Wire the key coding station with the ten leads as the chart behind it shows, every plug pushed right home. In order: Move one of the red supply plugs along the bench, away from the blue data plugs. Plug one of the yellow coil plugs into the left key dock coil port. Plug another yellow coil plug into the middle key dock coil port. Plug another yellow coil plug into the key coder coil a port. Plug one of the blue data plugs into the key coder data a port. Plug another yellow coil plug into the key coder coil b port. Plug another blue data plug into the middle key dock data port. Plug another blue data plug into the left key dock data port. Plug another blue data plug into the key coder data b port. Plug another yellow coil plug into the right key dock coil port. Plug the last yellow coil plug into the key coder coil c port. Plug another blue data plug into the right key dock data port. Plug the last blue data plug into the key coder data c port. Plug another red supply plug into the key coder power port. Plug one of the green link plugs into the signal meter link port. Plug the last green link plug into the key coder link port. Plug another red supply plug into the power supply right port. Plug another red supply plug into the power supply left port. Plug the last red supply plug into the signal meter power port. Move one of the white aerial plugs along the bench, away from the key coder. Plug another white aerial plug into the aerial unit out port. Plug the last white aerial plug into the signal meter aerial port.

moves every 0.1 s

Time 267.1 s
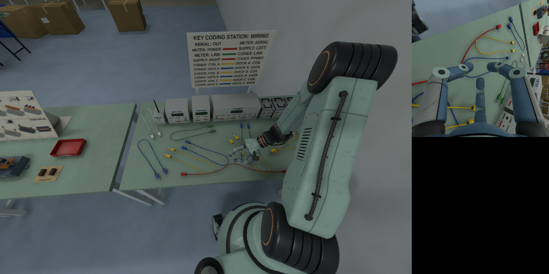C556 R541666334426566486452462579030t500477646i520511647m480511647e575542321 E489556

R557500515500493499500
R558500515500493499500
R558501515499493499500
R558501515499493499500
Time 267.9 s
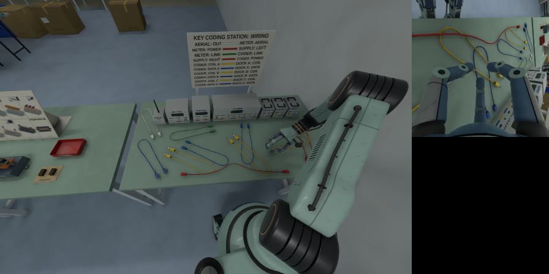C556 R592666347431566472437462568030t500477646i520511647m480511647e599559321 E489556

R555514515500494499500
R545519512500495499500
R529522508
R514519504
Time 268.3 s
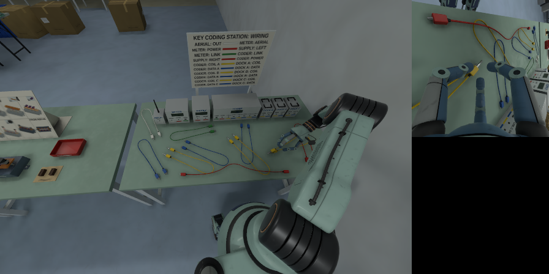C556 R611674352433567467432463563030t500477646i520511647m480511647e607577322 E489556

R504511501
R500503500
hold
hold
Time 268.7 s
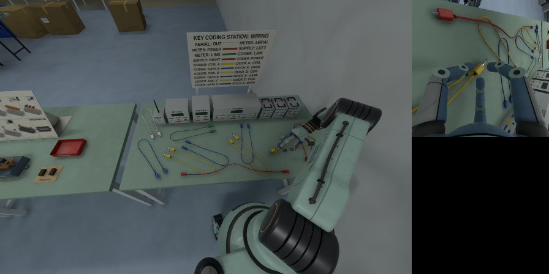C556 R612676352433567468432463563030t500477646i520511647m480511647e608580322 E489556

R495503501
R491505502500499500500
R489505502
R488505502500499501500
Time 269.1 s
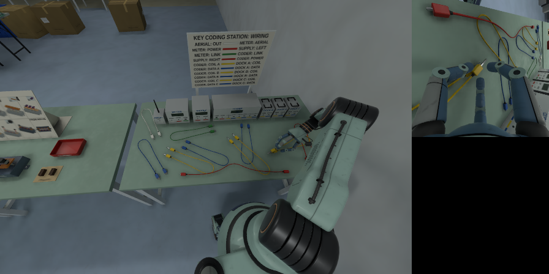C556 R609678352434567467431463563030t500477646i520511647m480511647e607580323 E489556

R488505502
R489506502500499500500
R494508501
R498511500
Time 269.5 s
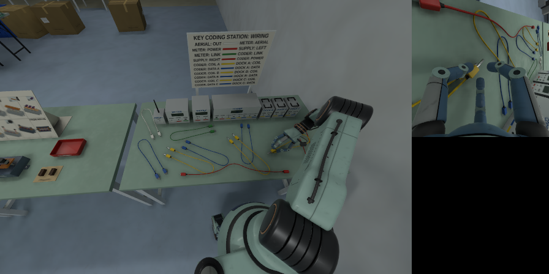C556 R605680353434567466431463562030t500477646i520511647m480511647e605580325 E489556

R500512500
R500510500
R500505500
R500502500
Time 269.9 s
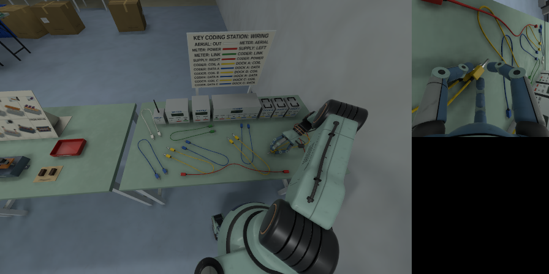C556 R605685353434567466431463562030t500477646i520511647m480511647e605584325 E489556

hold
hold
Rt500505500i495497500m505497499
Rt500510500i491495500
Ri496498500m505497500
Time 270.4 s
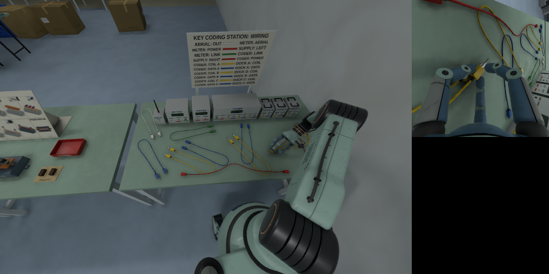C556 R605685353434567466431463562019t500483647i515508647m484509646e605584325 E489556

Rt500505500i495498500m504498500
Rt500502499i496498498m504497498
Rt500507496i489493494m512492493
Rt500513492i483490489m518488488
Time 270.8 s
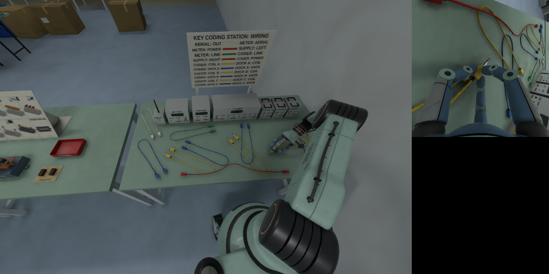C556 R605685353434567466431463562010t500485646i507504643m487509646e605584325 E489556

Rt500515491i485491489m518488488
Rt500515492i490494494m517486488
Rt500512494i495497497m515487490
R500501500t500510496i498499500m512488493
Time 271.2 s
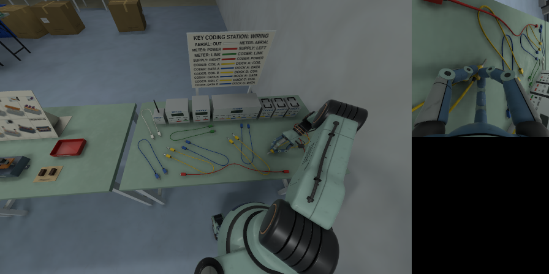C556 R605685353434567466431463562006t500486645i504502641m487509646e605584325 E489556

Rm512488492
Ri498500500
Rt500512494i496498498m514486490
Rt500510494i498499499m512486491
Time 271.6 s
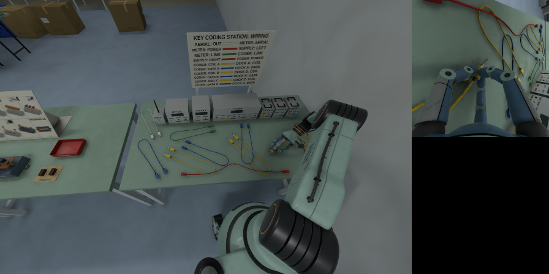C556 R605685353434567466431463562007t500486646i504502642m487509646e605584325 E489556

Rt500510495
R500497500m511486491
R500494500
R500492500
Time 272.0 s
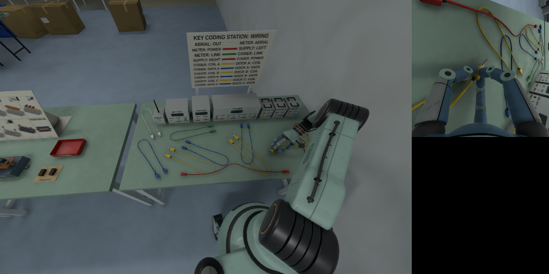C556 R605683353434567466431463562007t500486646i504502642m487509646e605583325 E489556

R500492500t500511494i499501500m511486491
R500495500
hold
hold
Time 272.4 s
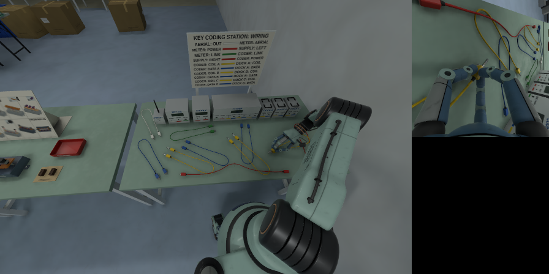C556 R605681353434567466431463562007t500486646i504503642m487508646e605581325 E489556

R503488505500503500500t499512494m512485491
R505476511500508500500
R505474517500518501500t499513494i499500500m513484490
R503479523500527502500t499514493m513484489
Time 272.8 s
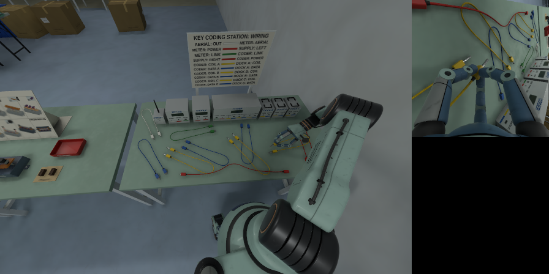C556 R606673359428566479444463574007t500486646i504503642m487508646e606576323 E489556

R502485525500531502500t499515492i497499499m514483488
R501489525500533502500t499516492i496497498m516482487
R499493523501533502500t499517491i495497497m517481486
R499495522501532501500t499517491
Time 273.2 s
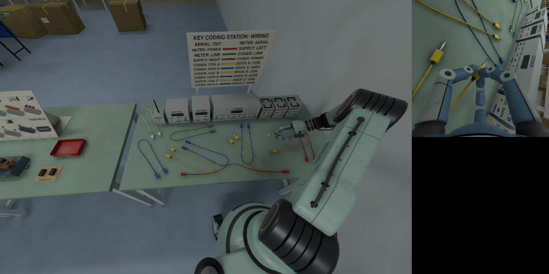C556 R606668371425565516486462591007t500486646i503502642m487508646e609569318 E489556

R498497521501532501500t499516491m516482486
R498499521501533501500
R498500521501533501500i496498498
R498501521502533501500
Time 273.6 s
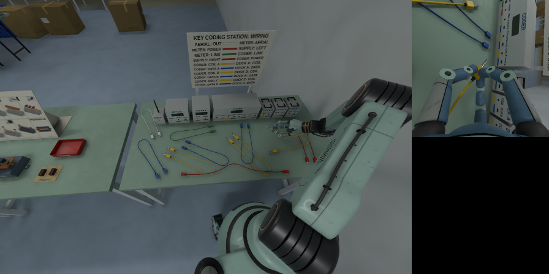C556 R606668381440563550531461587006t500486646i503502642m487508646e606559315 E489556

R497503522502533501500
R496505523501532501500t499516491i497498498m516481486
R496508524501532501500
R496510526502532500500
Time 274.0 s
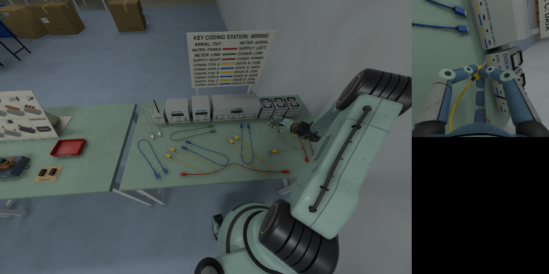C556 R606670392469561573568461562006t500486646i503502642m487508646e599554318 E489556

R496514528502531500500t499516491i498498499
R496517528501529500500
R497519524501520500500
R498518518501510499500
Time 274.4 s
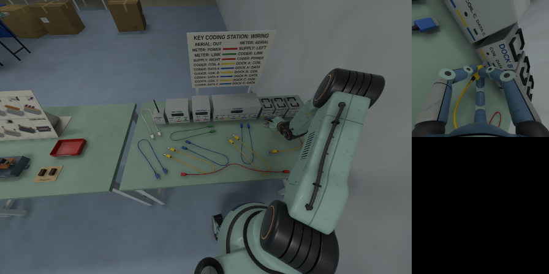C556 R606677403495560580585461535006t500486646i503502642m487508646e590558325 E489556

R499511510500505499500
R499504503t499516491i499499499
Rt499516491m516481487
Rt499517491
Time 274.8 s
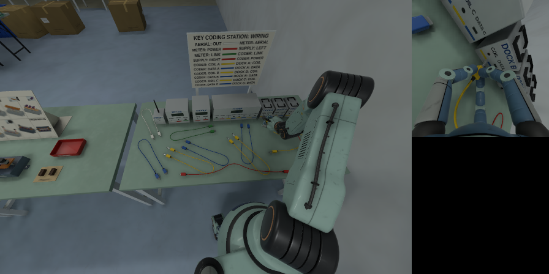C556 R605679405498560580586460532007t500486646i503502642m487508646e588561328 E489556

Rt499517491i500498500
R499501502501499500500t499517491
R497502507503496500500t499517491
R497502508503496500500t499517491
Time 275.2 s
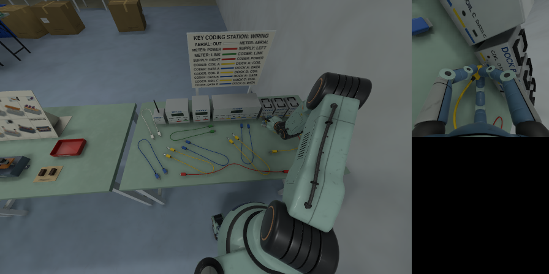C556 R605680407495558581585459534007t500486646i504502643m487508646e589562328 E489556

R499501506t498517491i499499500
R500500503t498517491
R500501502t498517491
R500501502t498517491
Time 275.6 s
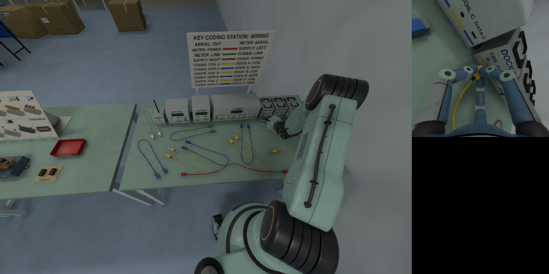C556 R604680408495558581584459534007t500486646i504502643m486508646e589564329 E489556

R500501504t498517491m516482487
R500500504t498517491
R500500502t498517491i500499500
Rt498517491
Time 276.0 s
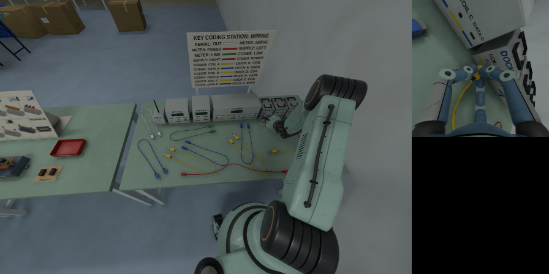C556 R604680409495558582585459534007t500486646i504502643m487508646e588564329 E489556

Rt498517491
Rt498517491
R500500501t498525484i492495494m525477477
R500500503t498528481i487492490m529475472
R500500505t498528480m530475471
R500500506t498528481
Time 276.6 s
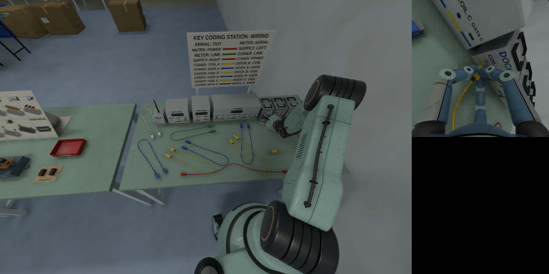C556 R604680411495558582585459534006t500487645i504502642m487508646e588565329 E489556

R499500506t498521487i493496496m523477480
R499501506t498520488i495497497m521478481
R500501507t498524485i492496495m526476476
R500500507t498527482i489494493m529474472
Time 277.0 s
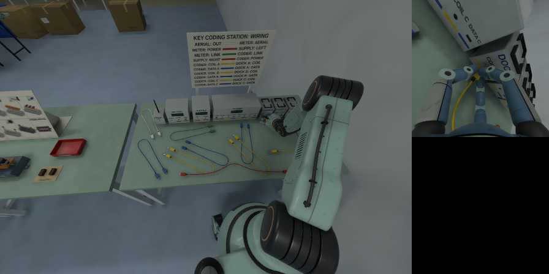C556 R604680413495558582585459534006t500486645i504502642m487508646e588566330 E489556

R499500507t498528481i488493492m530474470
R499500508t498527483m529474472
R499500509t498526483m527475473
R499500510t498526483i489494493
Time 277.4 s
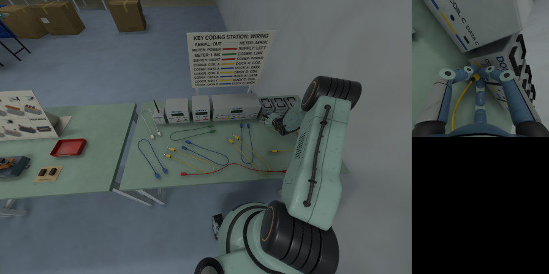C556 R604680415495558581585459534006t500486645i503501642m487508645e587566331 E489556

R499501511t498526483
R499500511t498526483
R499500509t498526483
Rt498526483m527475474
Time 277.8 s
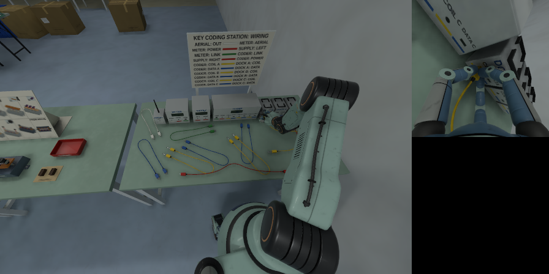C556 R604680417495558581585459534006t500486645i503501642m486507645e587567331 E489556

Rt498526483i490495494
Rt498526483
Rt498526483m527474473
R500500504t498526483i491496494
R500500500t498526482
R500500498t498526483
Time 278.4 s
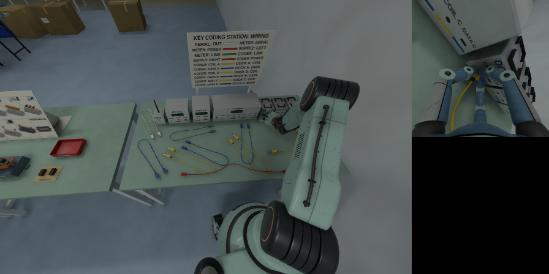C556 R604680416495558581585459534006t500487645i504502642m487508645e587567331 E489556

R500500498t498526483
Rt498526483
Rt498526483i491496495
Rt498526483
Rt499515492i495498497m517484487
R500500498t500501499i499500499m502498499
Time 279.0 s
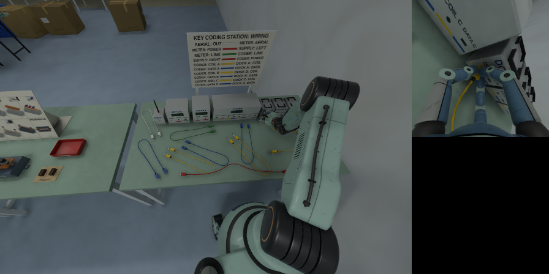C556 R604680416495557582585459534007t500486646i504502642m487508646e587567331 E489556

Rt500498500i502501500m498501500
R500500498t500496500i504502500m497501500
Rt500493500i511506502m494502500
Rt500492500i512507503m493502500
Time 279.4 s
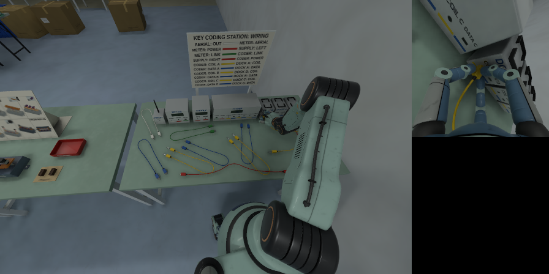C556 R604680415495558582585459534019t500480646i510506643m482511646e587567331 E489556

R500500500500499500500t500496500i510506503m496502500
Rt500499501i507504503m499500501
R500499499
R500498498i503502501
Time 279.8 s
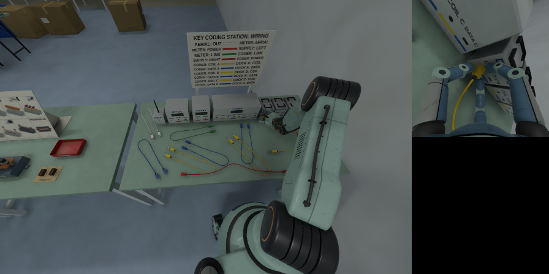C556 R604680415494558582584459535028t500477647i518510646m480511647e587567330 E489556

R499493494i503502501
R497484487
R490476480499497500500
R477473472498492499500
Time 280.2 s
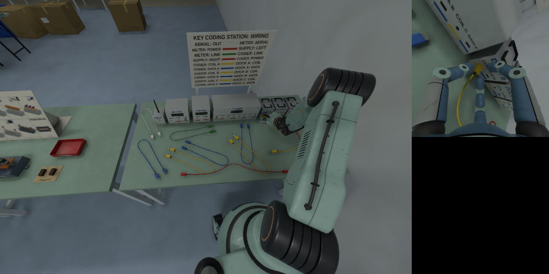C556 R601672408492558581583459538030t500477647i520511647m480511647e586559327 E489556

R465477467498488499500
R456485466497485500500
R452493467496483500500
R450499467496482499500
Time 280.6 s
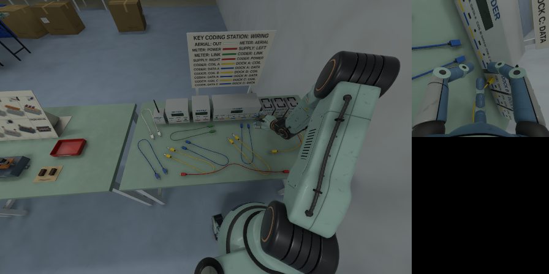C556 R581666393476562575572460557030t500477647i520512647m480511647e581547322 E489556

R451503468497481499500
R451507468497482499500
R453515469497483499500
R457525472497485499500
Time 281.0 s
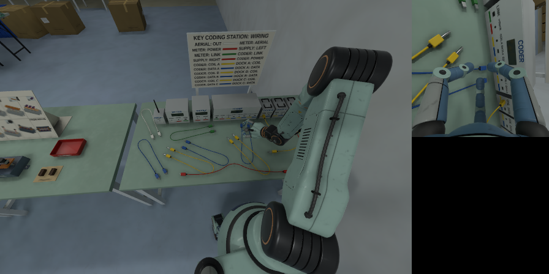C556 R560671380460566564554461574030t500477647i520512647m480511647e576545323 E489556

R467531478497489500500
R480530487499494500500
R492523495500497500500
R498510499
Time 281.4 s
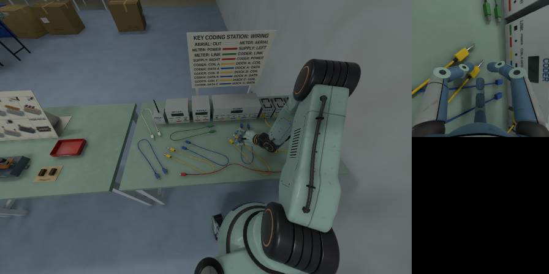C556 R553682375455567559548462579030t500477647i520512647m480511647e574554329 E489556

hold
hold
hold
R501503504499499500500
R502506507
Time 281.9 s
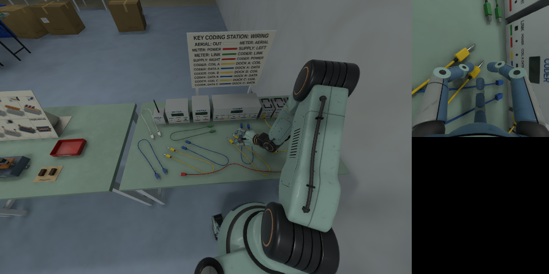C556 R553683375454567559547463580030t500477647i520512647m480511647e575555330 E489556

R502509505499499500500
R501511502
R500511500
R500510500
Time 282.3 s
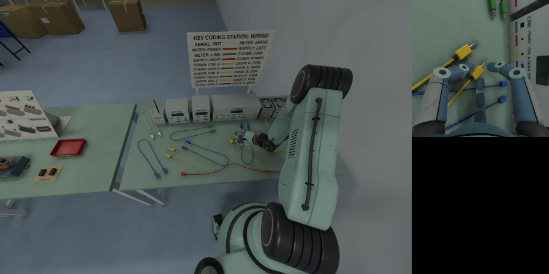C556 R553687377454567557546463581030t500477647i520512647m480511647e575559331 E489556

R500506500
R500504500500500500500t500497501m499500500
hold
Rt500495502m498499500
Rt500501501i495497500m503497500
